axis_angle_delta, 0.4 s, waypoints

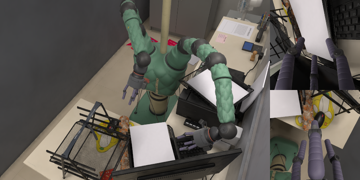R 557 50 963, 50 -12 -86, 78 -37 50, 54. L 634 403 896, 21 -68 -70, -60 47 -65, 53. Camera 1233 501 1948, -57 -35 -75, -48 88 -4

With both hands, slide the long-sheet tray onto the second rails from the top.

right position: 0.9 17.4 -4.0; rotation: 0.00 -0.18 -0.98 11.5
left position: 1.8 0.6 -3.6; rotation: 0.45 -0.45 -0.77 11.7
